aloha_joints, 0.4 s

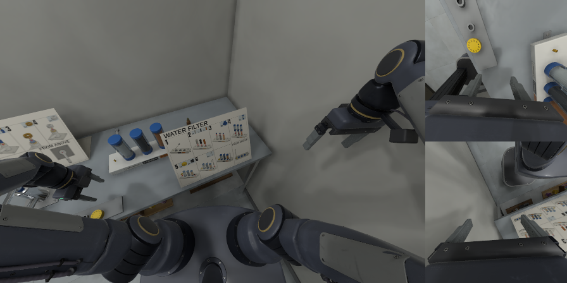R joints 34 -20 16 99 -14 93 -20, 259 -358 382, 0 0 -100, 0 100 0, 110. L joints 45 3 -5 115 -7 51 -139, 261 448 147, 4 -14 -99, 100 -5 5, 64. Torso joints 575. Base. Camera 44 -5 720, 59 -4 -80, -7 -100 0
[0.780, 0.060, -0.091, 2.002, -0.125, 0.894, -2.433, 0.58, 0.590, -0.341, 0.278, 1.725, -0.238, 1.631, -0.348, 1.00, 0.575, 0.000, 0.000, 0.000]

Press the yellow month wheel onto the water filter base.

[0.958, 0.182, -0.228, 1.982, 0.021, 0.796, -2.519, 0.58, 0.590, -0.341, 0.279, 1.725, -0.239, 1.630, -0.348, 1.00, 0.575, 0.000, 0.000, 0.000]
